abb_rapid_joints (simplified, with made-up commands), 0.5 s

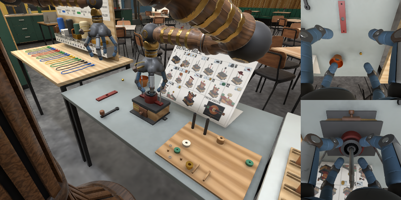R joints 29 65 -102 112 62 -89 41, 520 10 929, 0 0 -100, 71 71 0, 60, tips 0 -39 179, 41 0 179, 0 41 179, -40 0 179. L joints 81 81 -101 128 76 -87 3, 501 394 1048, 0 0 -100, -70 71 0, 115, tips 0 67 179, 67 0 179, 0 -67 179, -67 0 179. Torso joints 460. Base. Camera -72 -517 1343, 64 57 -52, 67 -74 0
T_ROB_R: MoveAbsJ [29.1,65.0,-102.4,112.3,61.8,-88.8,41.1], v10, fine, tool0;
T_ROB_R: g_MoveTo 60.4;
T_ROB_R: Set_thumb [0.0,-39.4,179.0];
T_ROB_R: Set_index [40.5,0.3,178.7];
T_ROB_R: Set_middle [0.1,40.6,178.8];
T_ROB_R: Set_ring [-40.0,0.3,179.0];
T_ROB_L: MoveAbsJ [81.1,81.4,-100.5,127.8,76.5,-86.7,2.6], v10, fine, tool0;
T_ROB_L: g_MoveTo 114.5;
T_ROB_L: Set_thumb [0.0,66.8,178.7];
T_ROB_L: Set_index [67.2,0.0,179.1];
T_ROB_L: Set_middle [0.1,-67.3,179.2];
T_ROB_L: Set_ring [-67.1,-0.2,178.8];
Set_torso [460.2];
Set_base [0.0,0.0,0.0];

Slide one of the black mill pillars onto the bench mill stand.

T_ROB_R: MoveAbsJ [40.7,68.1,-104.7,118.8,63.5,-88.4,36.2], v200, fine, tool0;
T_ROB_R: g_MoveTo 23.9;
T_ROB_R: Set_thumb [0.0,-22.5,177.0];
T_ROB_R: Set_index [22.1,0.3,175.8];
T_ROB_R: Set_middle [0.1,22.2,176.0];
T_ROB_R: Set_ring [-21.2,0.3,176.1];
T_ROB_L: g_MoveTo 115.0;
T_ROB_L: Set_thumb [0.0,67.1,178.7];
T_ROB_L: Set_index [67.6,0.0,179.1];
T_ROB_L: Set_middle [0.1,-67.7,179.3];
T_ROB_L: Set_ring [-67.5,-0.2,178.8];
Set_base [0.0,-0.1,0.0];
